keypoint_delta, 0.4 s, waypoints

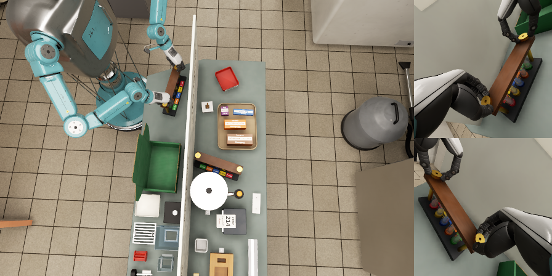R -213 1365 526, 0 100 0, 100 0 6, 18, tips 15 30 124, 24 62 126, 7 64 125. L -158 1365 730, 1 100 1, -79 0 61, 19, tips 16 -29 124, 24 -62 125, 6 -63 126. Base. Camera 1504, 0 97 25, 100 0 0

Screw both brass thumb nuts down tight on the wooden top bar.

R499501499518500513483500486t501514496i499492497m499491497 L501500501521501497474501501t500485496i499507498m500508497 B500500500
